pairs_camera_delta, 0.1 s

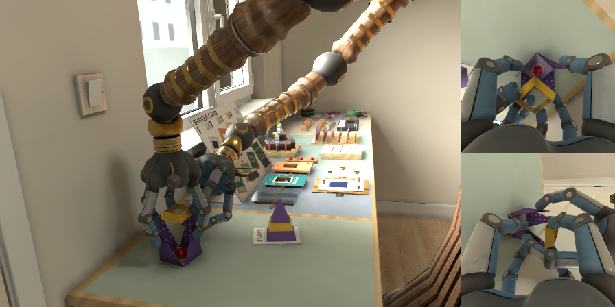R -97 143 912, -43 67 -60, -82 -57 -5, 67, tips 0 -42 177, 43 -3 178, -3 44 178, -38 0 176. L -121 165 878, 7 97 25, -54 25 -81, 105, tips 0 69 179, 56 0 179, 0 -56 179, -55 0 179. Base. Camera 444, -7 -97 -25

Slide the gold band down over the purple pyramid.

R: position x=-2 y=+1 z=-2 rotation rx=+0.0 ry=+0.0 rz=+0.0 grip=-15 thumb thumb_x=+0 thumb_y=+0 thumb_z=+0 index index_x=-4 index_y=+3 index_z=-1 middle middle_x=+3 middle_y=-4 middle_z=-1 ring ring_x=+0 ring_y=+0 ring_z=+0 | L: position x=+1 y=+5 z=+2 grip=-22 thumb thumb_x=+0 thumb_y=-12 thumb_z=+0 index index_x=-12 index_y=+0 index_z=+0 middle middle_x=+0 middle_y=+12 middle_z=+0 ring ring_x=+12 ring_y=+0 ring_z=+0 | base forward=+0 left=+0 turn_left=+0.0
